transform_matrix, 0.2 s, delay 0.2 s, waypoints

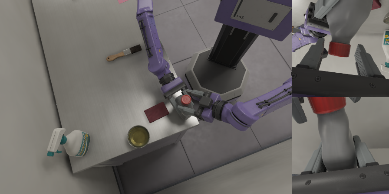R 617 -135 82, 56 81 -18, 83 -56 0, 51. L 616 -141 167, -7 -86 -50, 100 -8 0, 62. Camera 860 -130 927, -25 -20 -95, -41 91 -8
right matrix: 0.100 0.826 0.555 0.617 0.148 -0.564 0.812 -0.135 0.984 0.001 -0.179 0.082; gripper: 0.051
left matrix: 0.037 0.997 -0.066 0.616 0.498 -0.076 -0.864 -0.141 -0.866 -0.001 -0.499 0.167; gripper: 0.062

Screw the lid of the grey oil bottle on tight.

right matrix: 0.100 0.825 0.556 0.615 0.141 -0.565 0.813 -0.138 0.985 -0.003 -0.173 0.082; gripper: 0.080
left matrix: 0.037 0.997 -0.064 0.617 0.498 -0.074 -0.864 -0.128 -0.866 0.000 -0.500 0.178
